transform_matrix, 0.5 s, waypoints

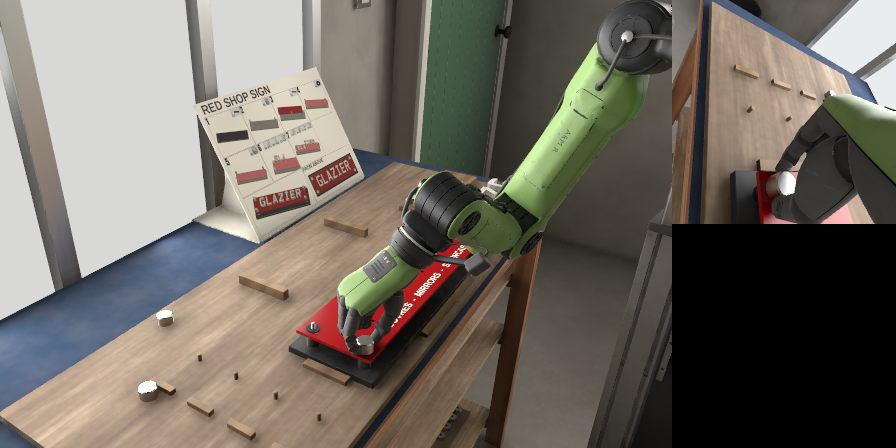R 490 -298 67, -5 -12 -99, 93 -36 0, 9, tips 8 29 124, 17 62 125, 6 44 70, -10 41 62. Base. Camera 982 126 579, -63 -63 -45, -71 71 1
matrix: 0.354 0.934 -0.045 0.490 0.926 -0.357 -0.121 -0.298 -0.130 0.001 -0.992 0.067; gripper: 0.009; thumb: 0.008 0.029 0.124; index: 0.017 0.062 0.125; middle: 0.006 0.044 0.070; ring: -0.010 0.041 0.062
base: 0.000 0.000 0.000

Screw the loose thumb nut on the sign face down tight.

matrix: 0.361 0.932 -0.048 0.489 0.923 -0.364 -0.122 -0.300 -0.132 0.000 -0.991 0.068; gripper: 0.016; thumb: 0.016 0.025 0.124; index: 0.015 0.069 0.125; middle: 0.006 0.044 0.072; ring: -0.010 0.041 0.063
